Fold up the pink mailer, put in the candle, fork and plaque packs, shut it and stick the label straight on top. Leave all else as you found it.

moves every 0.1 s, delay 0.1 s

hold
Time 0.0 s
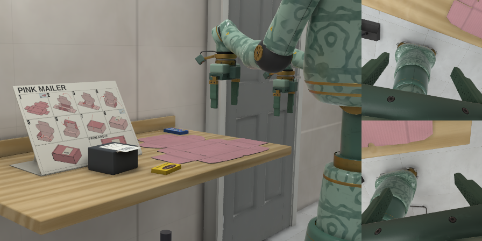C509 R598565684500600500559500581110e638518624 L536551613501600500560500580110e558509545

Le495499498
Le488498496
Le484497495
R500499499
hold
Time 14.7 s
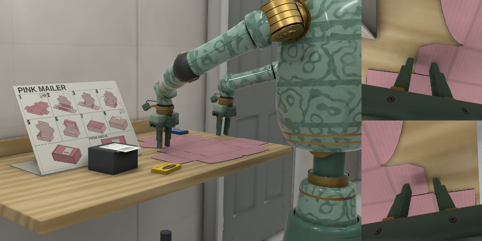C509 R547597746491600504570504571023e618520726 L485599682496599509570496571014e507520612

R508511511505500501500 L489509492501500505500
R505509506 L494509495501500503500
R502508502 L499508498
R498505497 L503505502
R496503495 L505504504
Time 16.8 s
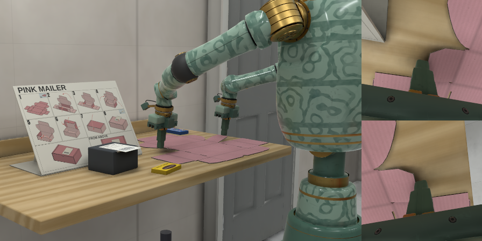C509 R549597749489599508570502571000e622520727 L483599681491599512570498572000e505520608

hold
R498498497499500501500 L503498502502500498500
R495493495495500505500 L505492504505500495500
R492486492491500509500 L508485507508500491500
R490483488489500511500 L512482511511500489500
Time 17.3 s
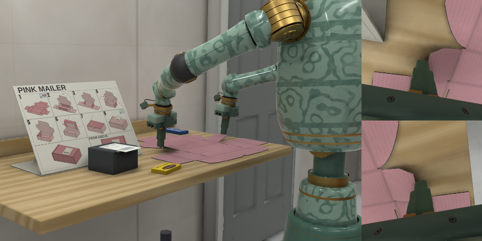C509 R548595748484599504570508571000e623520728 L484597681496599516569491571000e504520607

R487483486489500512500 L514484513512500488500
R485486484489500511500 L516487515511500489500
R483490483491500509500e501500500 L517490516509500491500
R483494483494500506500 L517494517506500495500
R482499482498500502500 L518499518
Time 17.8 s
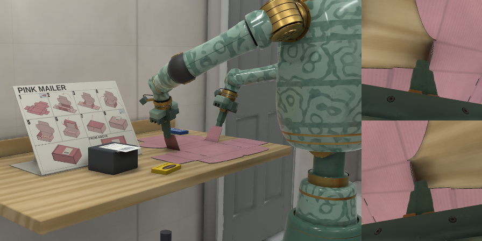C509 R541588741467594487566533567000e628520730 L491589688513593533566467568000e503521602

R483506482502500498500 L518506518498500501500
R483510483504500496500 L517510517496500504500
R486514485505500495500 L515513515495500506500
R488516487506500494500 L513516512494500506500e514499525
R490518489506500494500 L511518510494500506500
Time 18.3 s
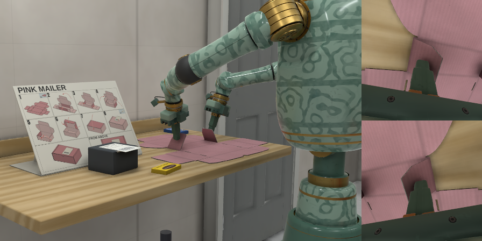C509 R532593732472596491568526569000e618521724 L499594698508596528567474569000e508522612

R492518492506500495500 L508518507495500505500
R496516495 L505516504497500503500
R498512496 L503513502
R499507498 L502507501
hold
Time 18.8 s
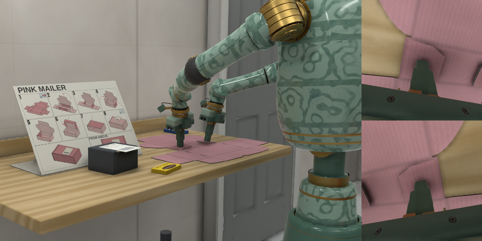C509 R529600729478597498569517570000e609523716 L502601700502597522569483570000e515523622

hold
R497491496 L504492503501500499500
R496477493498499501500 L507477504501500498500
R502463491 L509463498501500498500
R514459489498500500500 L512459486500500498500
